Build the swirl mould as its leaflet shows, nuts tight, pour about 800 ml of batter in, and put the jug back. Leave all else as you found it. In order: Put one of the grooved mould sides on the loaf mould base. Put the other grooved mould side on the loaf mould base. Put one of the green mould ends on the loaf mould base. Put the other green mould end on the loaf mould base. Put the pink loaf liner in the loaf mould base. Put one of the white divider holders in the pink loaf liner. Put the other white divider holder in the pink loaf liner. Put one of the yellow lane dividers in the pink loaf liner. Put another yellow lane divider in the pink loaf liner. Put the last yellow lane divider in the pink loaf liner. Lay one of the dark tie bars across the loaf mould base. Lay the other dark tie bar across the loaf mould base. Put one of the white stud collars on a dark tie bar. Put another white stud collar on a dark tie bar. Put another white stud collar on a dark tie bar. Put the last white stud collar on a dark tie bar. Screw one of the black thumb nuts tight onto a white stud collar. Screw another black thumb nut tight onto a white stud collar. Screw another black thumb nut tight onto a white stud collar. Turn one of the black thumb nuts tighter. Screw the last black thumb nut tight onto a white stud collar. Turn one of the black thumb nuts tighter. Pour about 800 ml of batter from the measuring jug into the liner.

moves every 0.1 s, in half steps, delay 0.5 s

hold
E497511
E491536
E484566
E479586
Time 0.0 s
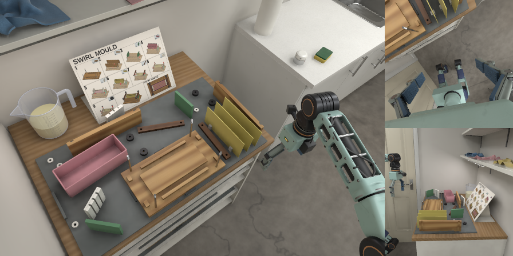C555 R591700360500600501591500541138e611643275

E479586
E485564
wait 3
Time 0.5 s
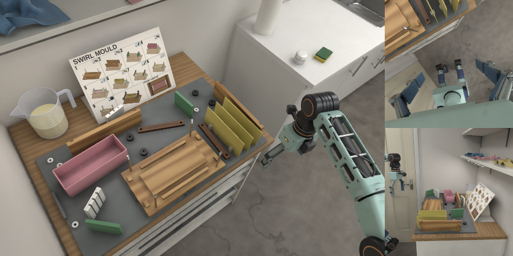C555 R591700360500600501591500541138e611643275

hold
hold
hold
hold
R500496500
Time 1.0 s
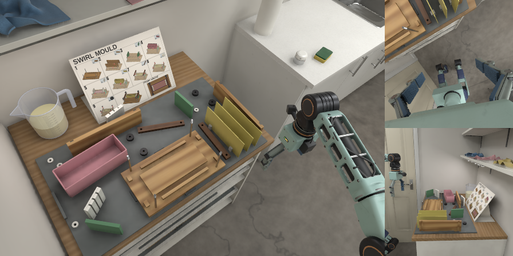C555 R591700360500600501591500541138e611643275

R500488500e500488500
R500478500e500476500
R500468500e500464500
R500460500e500460500
R500450500e499458502
R500448500e499458502
R500452500e500458500
R500456500e500458500
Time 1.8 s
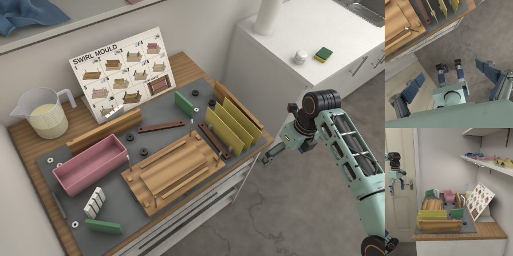C555 R591697360500600501591500541138e611640275

R500460500e500458500
R500460500e500458500
R500460500e500460500
R500460500e500460500
R500460500e500458500
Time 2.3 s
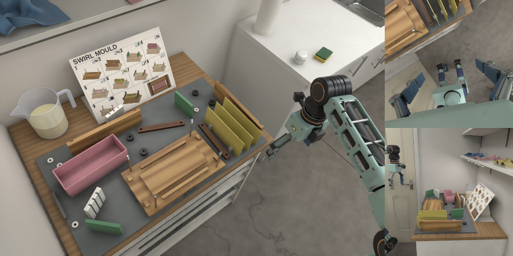C555 R591685360500600501591500541138e611629275

R500460500e500458500
R500458500e500458500
R500458500e500458500
R500458500e500458500
R500460500e500458500
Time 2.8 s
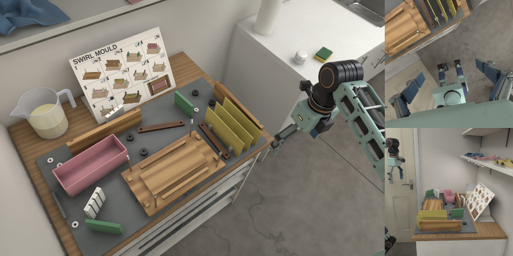C555 R591674360500600501591500541138e611618275

R500460500e500458500
R500458500e500458500
R500458500e500458500
R500460500e500458500
R500464500e501458498
